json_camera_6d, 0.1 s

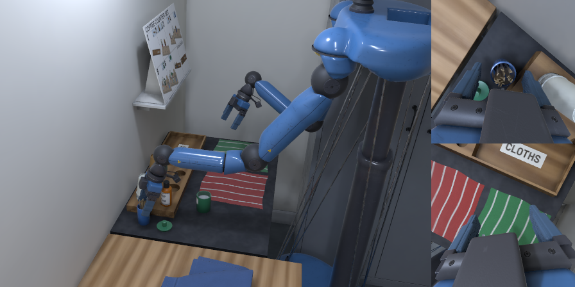R 63 -100 2065, -47 84 25, -41 -46 79, 94. L -265 231 1661, -37 85 38, -27 -49 83, 78. Base. Camera 1101, 4 -87 -49
{"right": {"position": [0.063, -0.100, 2.065], "rotation": [-0.779, -0.272, -0.565, -0.410, -0.461, 0.787], "gripper": 0.094}, "left": {"position": [-0.265, 0.231, 1.661], "rotation": [-0.888, -0.206, -0.411, -0.272, -0.486, 0.831], "gripper": 0.078}, "base": [0.000, 0.000, 0.000]}

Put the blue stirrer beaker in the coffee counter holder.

{"right": {"position": [0.063, -0.100, 2.065], "rotation": [-0.779, -0.272, -0.565, -0.410, -0.461, 0.787], "gripper": 0.094}, "left": {"position": [-0.272, 0.247, 1.668], "rotation": [-0.888, -0.207, -0.412, -0.272, -0.486, 0.831], "gripper": 0.042}, "base": [0.000, 0.000, 0.000]}
